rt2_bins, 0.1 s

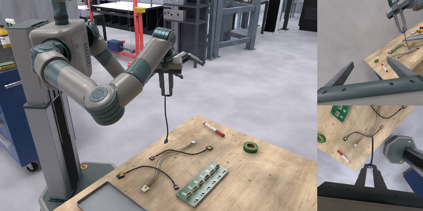R 559 -187 246, 2 27 -96, -100 6 0, 22. L 664 139 230, 57 -82 -7, -78 -51 -35, 128. Camera 645 -1202 729, -11 87 -47, 99 11 -2

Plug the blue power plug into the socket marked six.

0 128 128 128 128 128 128 254 128 128 128 128 128 128 0
